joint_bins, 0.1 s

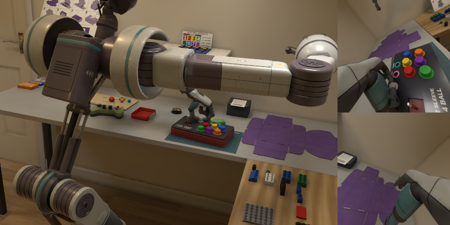R joints 122 84 -90 95 78 -60 23, 713 -635 282, 0 1 -100, 99 -16 0, 119, tips 21 -14 152, 30 130 154, 6 130 155. L joints 97 23 -88 100 57 -53 22, 672 -166 45, 1 1 -100, -51 86 0, 5, tips 24 -39 133, 27 -74 135, 9 -56 78. Torso joints 438. Base. Camera -881 -785 729, 83 43 -36, 48 -88 5

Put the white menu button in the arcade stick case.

128 128 128 128 128 128 128 255 128 128 128 128 128 128 128 128 128 128 128 128 128 128 128 128 13 128 128 128 128 126 128 128 128 128 128 128 128 128
